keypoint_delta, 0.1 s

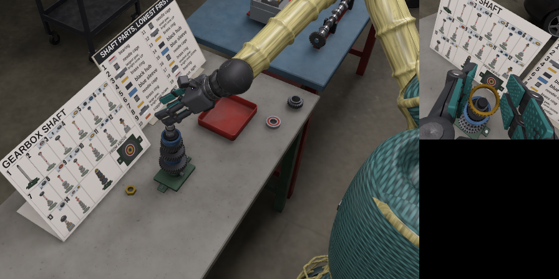R -113 923 865, -76 64 12, 15 0 99, 45. Base. Camera 1223, 0 77 64, 100 0 0

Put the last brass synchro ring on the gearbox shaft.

R500506500502500514498500487 B500500500
